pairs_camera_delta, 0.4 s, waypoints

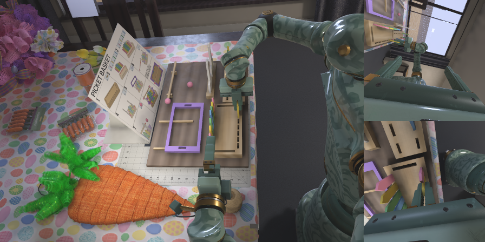R 202 -53 1247, 17 65 74, 98 -3 -20, 5. L 79 87 860, 12 -76 64, -18 -65 -74, 110. Base. Camera 1011, -16 -65 -74

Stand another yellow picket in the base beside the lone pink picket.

R: position x=+0 y=+0 z=+0 rotation rx=+0.3 ry=+0.4 rz=+0.3 grip=+19 | L: position x=+0 y=+1 z=+0
